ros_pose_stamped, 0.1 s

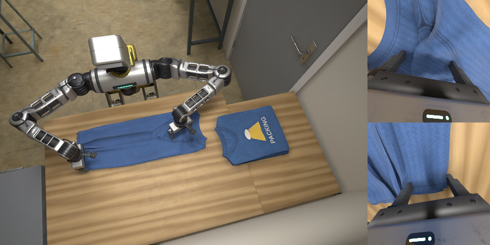R 399 -279 16, 0 1 -100, 100 -1 0, 85. L 354 233 18, 7 2 -100, 34 -94 1, 110. Base. Camera 770 114 1223, -36 11 -93, 24 97 3
right_pose: {position: {x: 0.3991, y: -0.2785, z: 0.0165}, orientation: {x: -0.709, y: -0.705, z: -0.003, w: 0.000}}
right_gripper: {position: 0.0850}
left_pose: {position: {x: 0.3540, y: 0.2331, z: 0.0179}, orientation: {x: -0.984, y: -0.174, z: -0.036, w: 0.002}}
left_gripper: {position: 0.1100}
base: {forward: 0.0000, left: 0.0000, turn_left: 0.000}

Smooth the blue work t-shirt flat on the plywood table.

right_pose: {position: {x: 0.3978, y: -0.2787, z: 0.0135}, orientation: {x: -0.709, y: -0.706, z: -0.003, w: 0.000}}
right_gripper: {position: 0.0854}
left_pose: {position: {x: 0.3541, y: 0.2342, z: 0.0164}, orientation: {x: -0.984, y: -0.174, z: -0.035, w: 0.006}}
left_gripper: {position: 0.1097}
